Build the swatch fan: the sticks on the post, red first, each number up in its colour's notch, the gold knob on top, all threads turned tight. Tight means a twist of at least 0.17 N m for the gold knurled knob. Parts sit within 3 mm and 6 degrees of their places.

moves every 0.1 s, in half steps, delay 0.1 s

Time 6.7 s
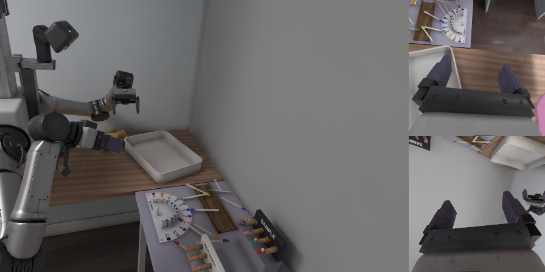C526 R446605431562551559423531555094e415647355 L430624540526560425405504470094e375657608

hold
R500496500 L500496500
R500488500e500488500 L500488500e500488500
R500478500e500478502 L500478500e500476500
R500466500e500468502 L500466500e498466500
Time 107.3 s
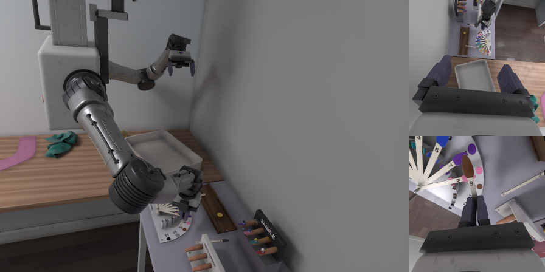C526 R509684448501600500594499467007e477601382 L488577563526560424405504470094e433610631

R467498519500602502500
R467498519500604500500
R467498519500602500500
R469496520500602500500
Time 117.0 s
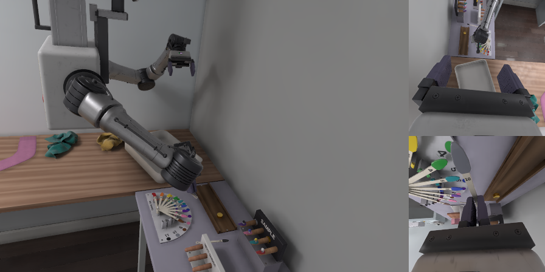C526 R515682482529587460582500558007e502614423 L488577563526560424405504470094e433610631

R463500464502600502500e482520481
R465500465502600500500e490498474
R464498467502600498500e487496466
R466496469502602498500e478502454
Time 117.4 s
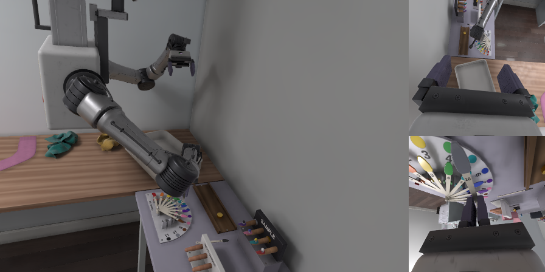C526 R507682474493588453599500486007e499618420 L488577563526560424405504470094e433610631

R464498471502602500500
R466498473502600500500
R467498475502600498500
R469500475500600498500
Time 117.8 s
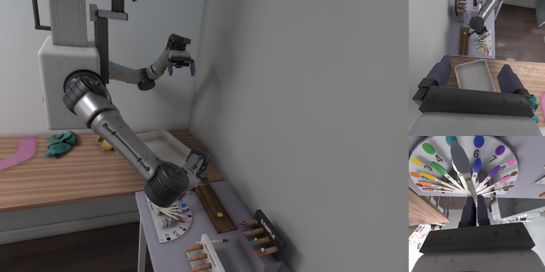C526 R499681468464589471562500422007e493618408 L488577563526560424405504470094e433610631

R469500475500600498500
R471500476501600496500
R473502476501600496500
R477506476500598498500
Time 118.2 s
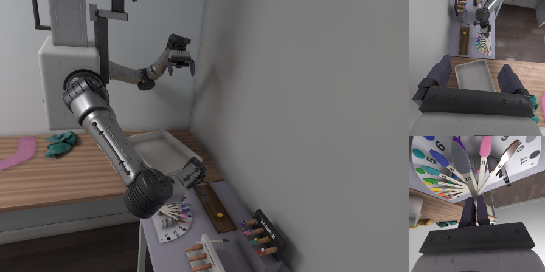C526 R493681463456590504491500400007e483615393 L488577563526560424405504470094e433610631

R479510477500592498500
R484514482500574500500
R488516486500554500500
R493516493498530500500
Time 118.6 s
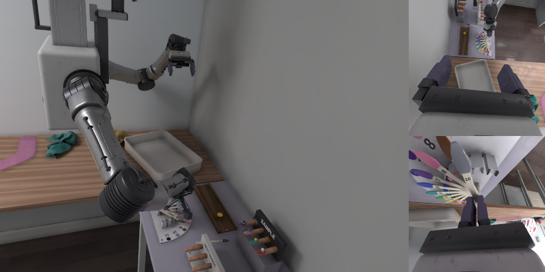C526 R489683458467590528435500424007e472607380 L488577563526560424405504470094e433610631

R499512496498512500500
R500508500
hold
hold
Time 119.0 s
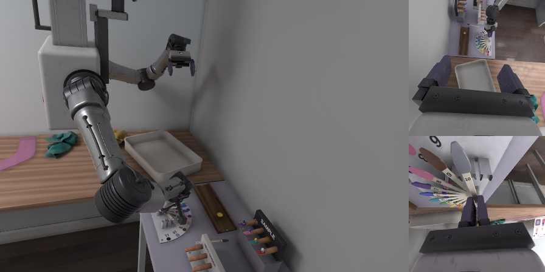C526 R488686458470590531428500430007e470606378 L489577563526560424405504470094e433610631

hold
R502502500
R502506500
R500508500
R500508500
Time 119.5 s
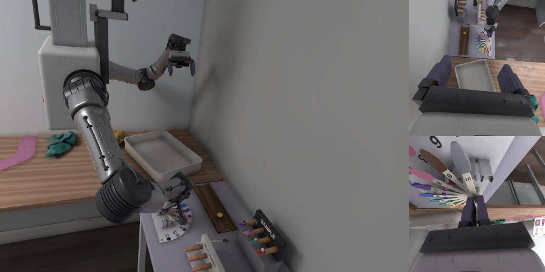C526 R489686458470590530428500430007e470607379 L488577563526560424405504470094e433610631

R500508500
R500510500
R500510500
R500508500
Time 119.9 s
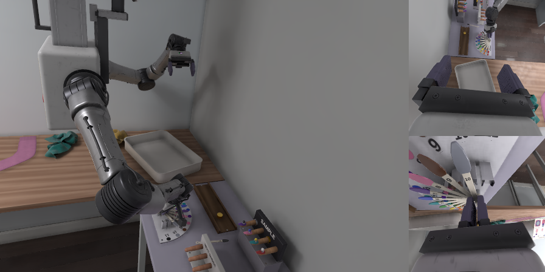C526 R489688458470590530428500430007e470608379 L488577563526560424405504470094e433610631

R500506500
R500504500
hold
hold
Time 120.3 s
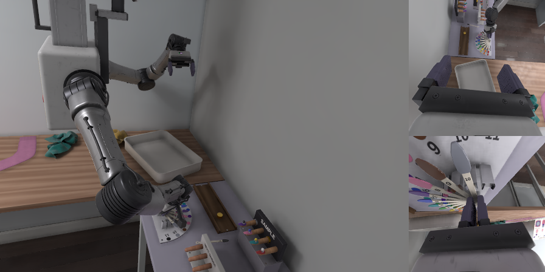C526 R488690458470590530428500430007e471608379 L488577563526560424405504470094e433610631

R500500500500500498510
R500500500500500498507
hold
hold
hold
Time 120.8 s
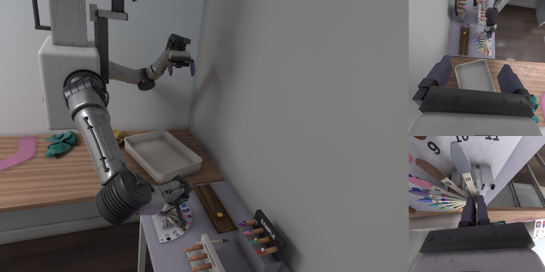C526 R488690458471591530428500430007e470608379 L488577563526560424405504470094e433610631

hold
hold
hold
R500488500
R507474497500498500500
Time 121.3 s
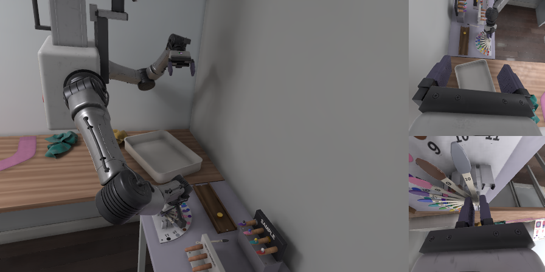C526 R488689458471591530428500430014e470608379 L488577563526560424405504470094e433610631

R535460485499482494500
R565458471498462486504
R591474461497448481500
R604494454495438481500
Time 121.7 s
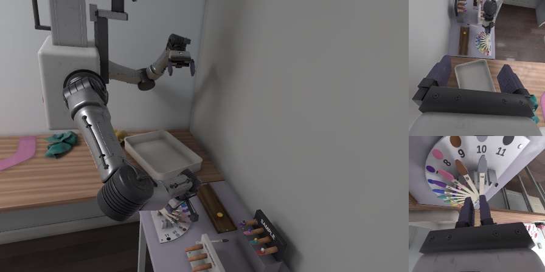C526 R498681453472593524443504418014e472605379 L488577563526560424405504470094e433610631

R608506453494434483500
R610510453494434483500
R606514453494436487500
R597516455491440491500
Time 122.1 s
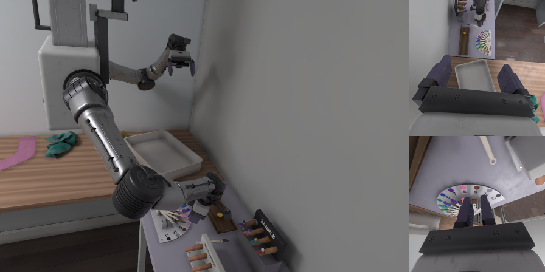C526 R521682443476597508489505401018e478608384 L488577563526560424405504470094e433610631

R578520467493452493500
R558522476495466495500e526510532
R530520486496480497500
R511514494
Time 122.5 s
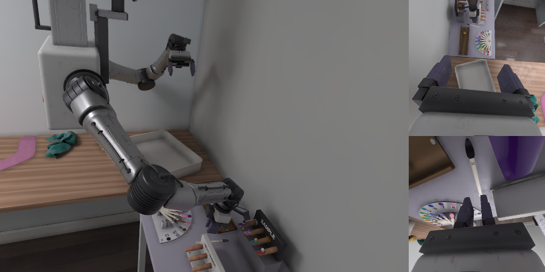C526 R537686436479598497520501402018e484611392 L488577563526560424405504470094e433610631

R500508498
hold
hold
R500510500
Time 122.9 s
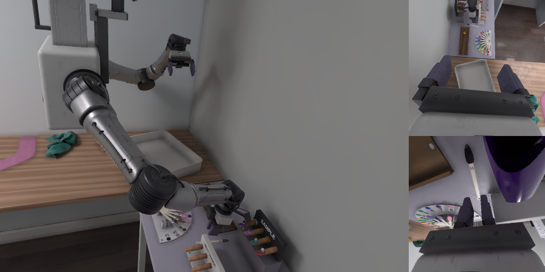C526 R537688436479598496522500402018e485612394 L488577563526560424405504470094e433610631

R496524499
R492538499
R492548499
R492546499
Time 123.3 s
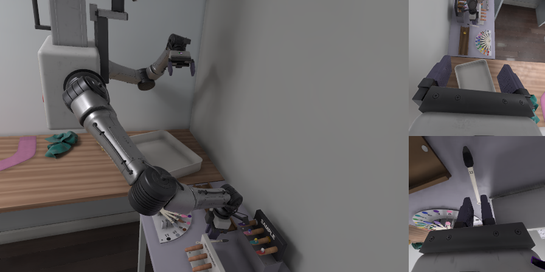C526 R536694436479598496522500402018e485614395 L488577563526560424405504470094e433610631

R494534499
R496520497
R498510498
hold
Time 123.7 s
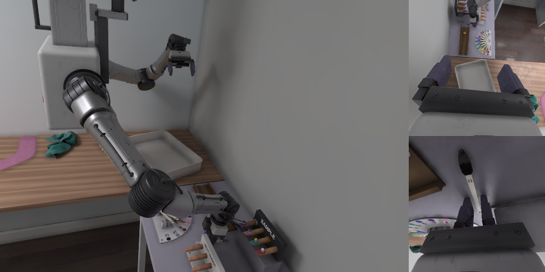C526 R535700435479598496522500402018e485617396 L488577563526560424405504470094e433610631

R500502500498500500482
hold
hold
hold
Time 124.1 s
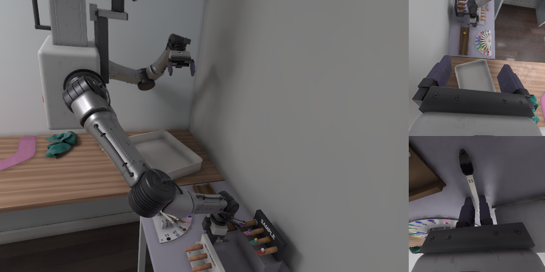C526 R535700436480598495522500402009e485618397 L488577563526560424405504470094e433610631

hold
hold
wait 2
R500488500
R498470500
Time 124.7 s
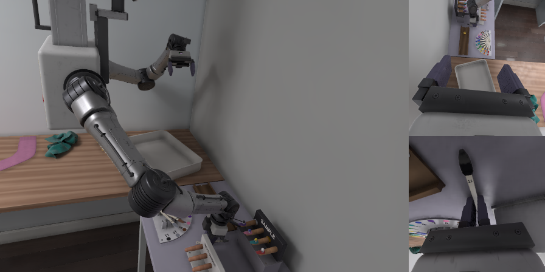C526 R535700435479598495522500402007e485618397 L489577563526560424405504470094e433610631

R498432502500502498500
R487406504500510500500
R455418516502536500500
R421448531502562500500
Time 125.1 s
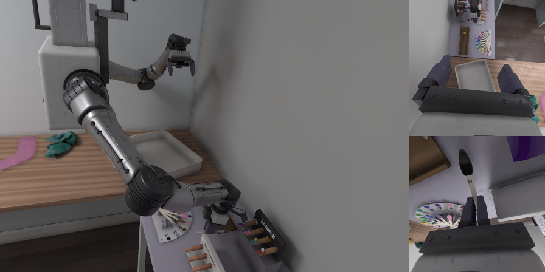C526 R533685436480598496516499401007e483611391 L489577563526560424405504470094e433610631

R399478540500578502500e464468454
R395494543500584502500
R395500541502584502500
R395500541502584502500
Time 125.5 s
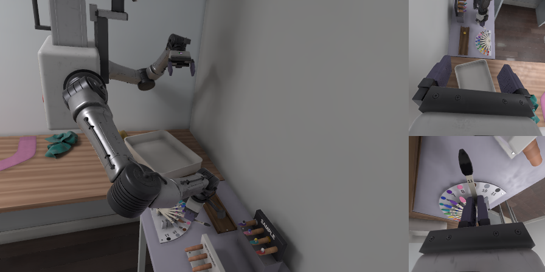C526 R512680444482598507460499409007e476605382 L488577563526560424405504470094e433610631

R399502540502582500500
R408506537502574500500
R431520528502556502500
R457532518500536502500
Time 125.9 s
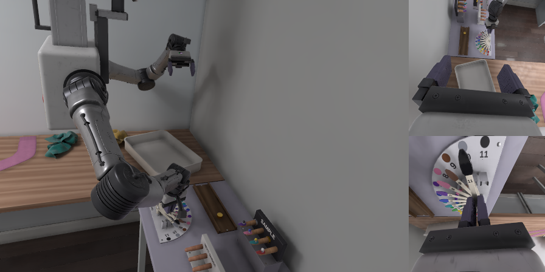C526 R492682453489598517417500444007e469602376 L488577563526560424405504470094e433610631

R480528509500516500500
R494516501
R500508498
hold
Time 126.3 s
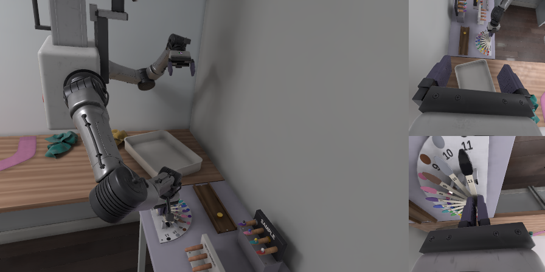C526 R488687454491598518411500454007e468605376 L488577563526560424405504470094e433610631

hold
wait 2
R498504500
R498508500
R500510500
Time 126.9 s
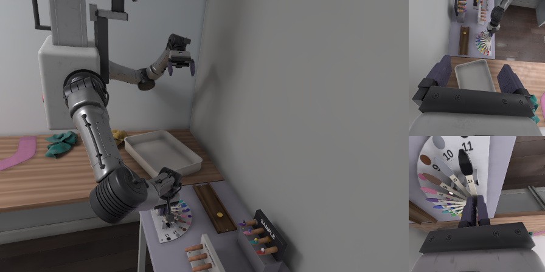C526 R488687454491598518411500454007e468605377 L488577563526560424405504470094e433610631

R500510500
R500510500
R500510500
hold
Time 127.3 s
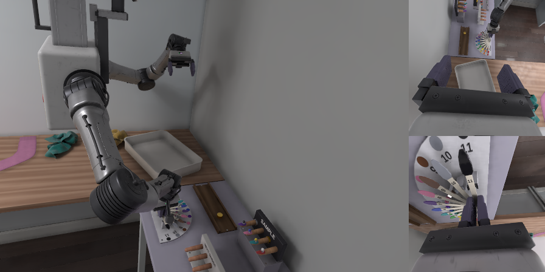C526 R488689454491598518411500454007e468606377 L488577563526560424405504470094e433610631

hold
hold
R500500500500502500510
R500500500500502500507
hold
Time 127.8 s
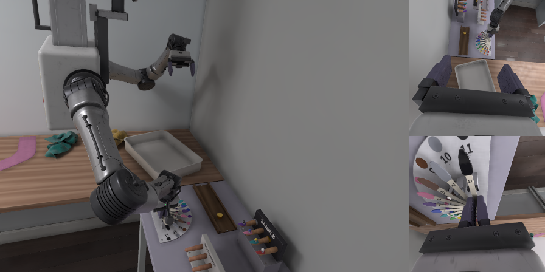C526 R488690454491598518411500454007e468607377 L488577563526560424405504470094e433610631

hold
hold
hold
hold
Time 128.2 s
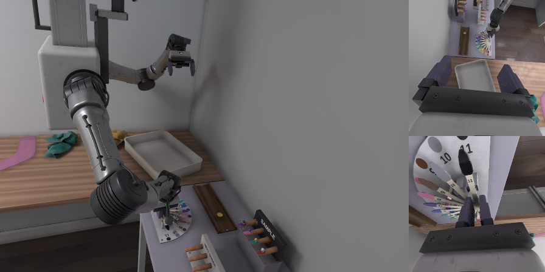C526 R488690454491598518411500455014e468607377 L488577563526560424405504470094e433610631

hold
R500488500500498500500
R508474503500494500500
R539460510499476494500
R572456518498454488524
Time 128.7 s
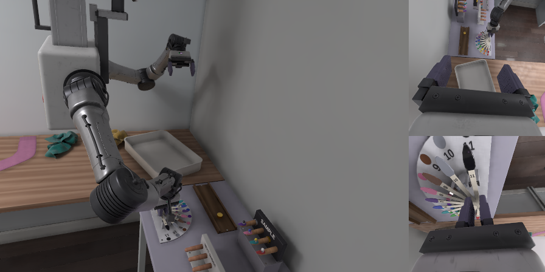C526 R489686455490598518413500451014e468606377 L488577563526560424405504470094e433610631

R597470526498438486500
R609488530496430487500e551528550
R613500530496426487500e556528559
R615502531496424487500
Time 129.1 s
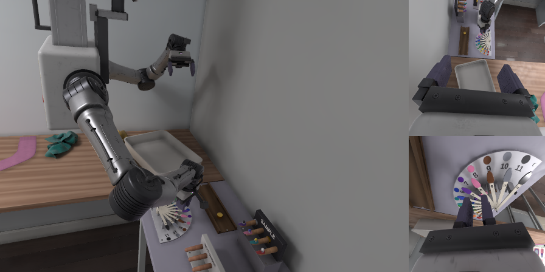C526 R510681460493599512445506417024e476609384 L488577563526560424405504470094e433610631

R615506529494424487500
R613506528494426487500
R609508528494428489500
R601510527493432491500
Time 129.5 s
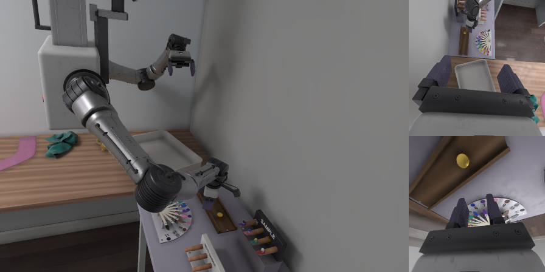C526 R535682466497600505498505400038e488614398 L488577563526560424405504470094e433610631

R584514522493444493500
R561518515495460495500
R533518507496478497500
R512516502498490498500
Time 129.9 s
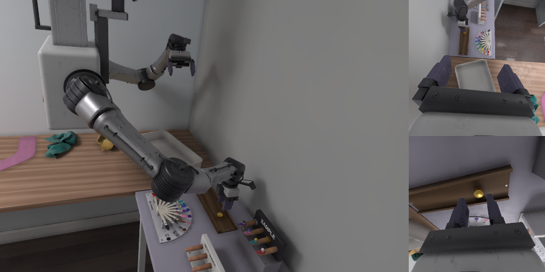C526 R551685471499600501535501406038e496617413 L489577563526560424405504470094e433610631

hold
hold
hold
R494510497
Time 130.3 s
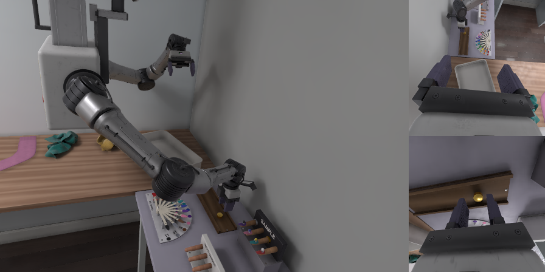C526 R552686471500600500537500407038e497618415 L488577563526560424405504470094e433610631

R487520494
R479536491e493506493
R479546491
R487544494
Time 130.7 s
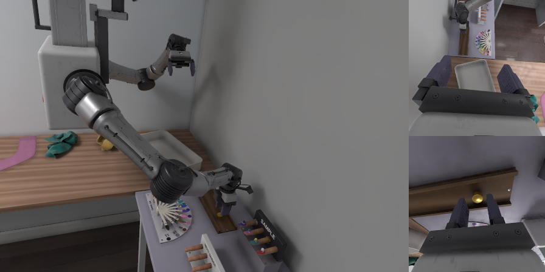C526 R549692470500600500537500407038e496619414 L488577563526560424405504470094e433610631

R494536499
R500522500
R502510500
R500504500
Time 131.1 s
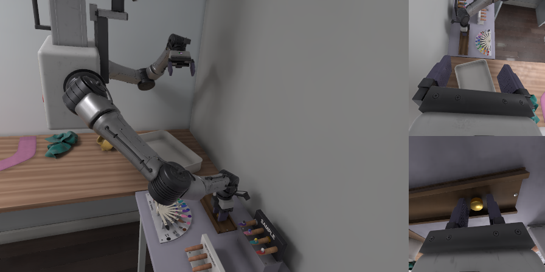C526 R548699469500600500537500407038e495622415 L488577563526560424405504470094e433610631

hold
R500500502500500502462
hold
hold
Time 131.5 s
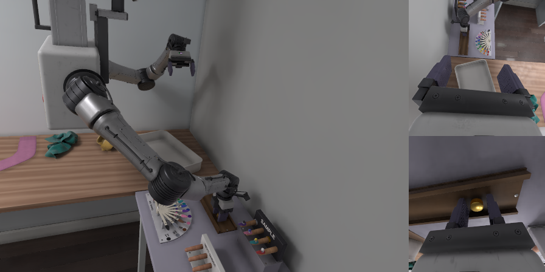C526 R548699469500600500537500407038e495622415 L488577563526560424405504470094e433610631

hold
hold
hold
hold
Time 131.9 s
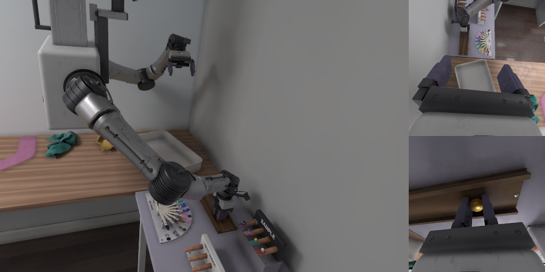C526 R548699469500600500537500407023e495622415 L488577563526560424405504470094e433610631

hold
R500488498
R496470499500494500500
R484446498500470498500
R466434497500442500500
